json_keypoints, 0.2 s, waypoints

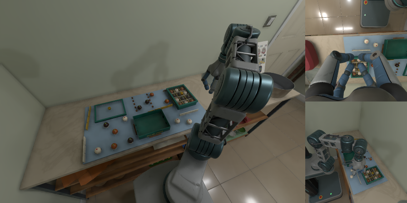R 397 -301 286, 0 0 -100, 71 71 0, 24, tips 0 -21 158, 22 0 158, 0 22 158, -22 0 158. Base. Camera 19 140 705, 66 -20 -73, -29 -96 0
{"arm": {"points": [397.1, -300.9, 406.2, 381.4, -316.5, 286.2, 412.3, -285.5, 286.1], "thumb": [0.0, -21.2, 157.9], "index": [21.6, 0.0, 157.8], "middle": [0.0, 21.6, 157.8], "ring": [-21.6, 0.0, 157.8]}, "base": [0.0, 0.0, 0.000]}

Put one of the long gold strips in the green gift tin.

{"arm": {"points": [394.8, -301.3, 406.6, 379.5, -317.0, 286.6, 410.4, -286.0, 286.6], "thumb": [0.0, -21.9, 157.8], "index": [22.3, 0.0, 158.3], "middle": [0.0, 22.3, 158.3], "ring": [-22.3, 0.0, 158.3]}, "base": [21.7, 0.4, 0.041]}
